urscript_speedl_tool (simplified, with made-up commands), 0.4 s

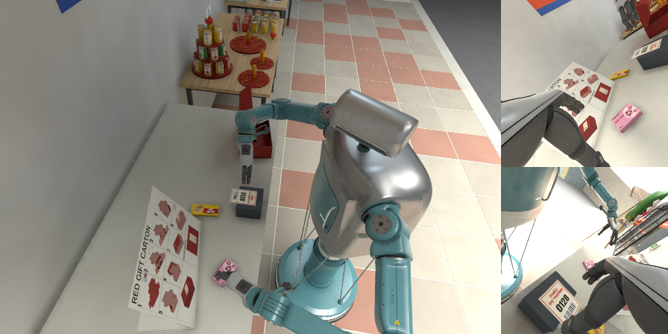R 19 928 793, 0 100 0, -4 0 -100, 80, tips 15 -1 125, 21 94 126, 4 94 125. L -17 960 334, -21 97 16, 76 26 -60, 96, tips 15 13 123, 21 -106 124, 4 -107 125. Base. Camera 1912, 3 75 66, 100 -4 0

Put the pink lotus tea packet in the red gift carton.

right: speedl(in_tool([0.000, 0.000, 0.000, 0.00, 0.00, 0.00]), a=5)
right: rq_move(43)
right: set_thumb([0.000, 0.000, 0.000])
right: set_index([0.000, 0.000, 0.000])
right: set_middle([0.000, 0.000, 0.000])
left: speedl(in_tool([0.000, 0.000, 0.000, 0.00, 0.00, 0.00]), a=5)
left: rq_move(0)
left: set_thumb([0.000, 0.000, 0.000])
left: set_index([0.000, 0.000, 0.000])
left: set_middle([0.000, 0.000, 0.000])
set_base([0.045, 0.070, 0.009])
